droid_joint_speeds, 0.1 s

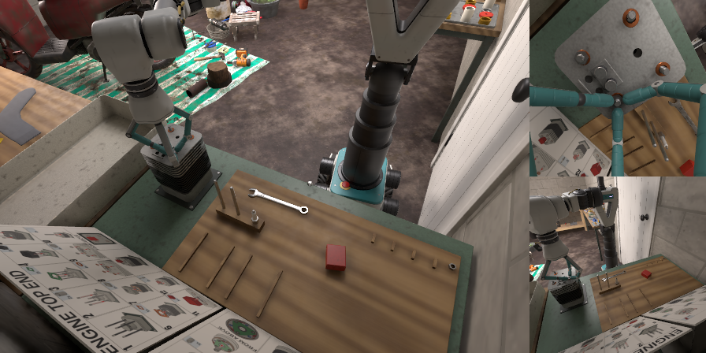R joints 76 72 -66 105 86 -98 -71, 537 -466 149, 0 0 -100, -22 97 0, 13, tips 0 -12 166, 12 7 168, -10 6 166. Torso joints 316. Base. Camera 905 -74 662, -57 -25 -78, -32 94 -7

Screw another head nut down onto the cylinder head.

[-0.03, -0.02, 0.04, 0.00, -0.01, -0.05, -1.86, 0.91, 0.000, 0.000, 0.000, 0.000, 0.000, 0.000, 0.000, 0.000, 0.000, 0.000, 0.000, 0.000, 0.00]
